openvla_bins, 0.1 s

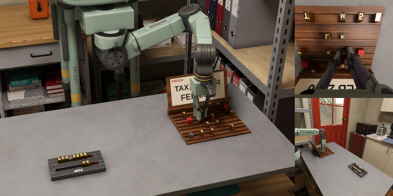R 200 57 1780, 0 86 51, -95 16 -26, 16. Base. Camera 998, 0 -86 -51

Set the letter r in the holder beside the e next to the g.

127 121 122 128 129 129 27 128 128 128
